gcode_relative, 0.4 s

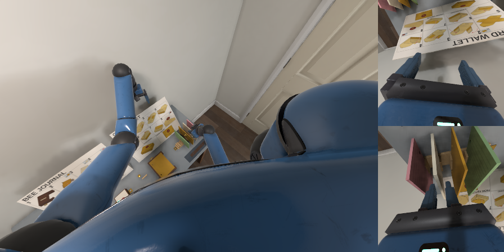R 453 -188 116, 53 23 -82, -41 91 -1, 24. L 642 81 337, 0 0 -100, 0 100 0, 94. Base. Camera 90 -23 951, 43 -17 -89, -37 -93 0

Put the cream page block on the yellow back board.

T1 G91 G1 X-0.4 Y0.4 Z-14.3
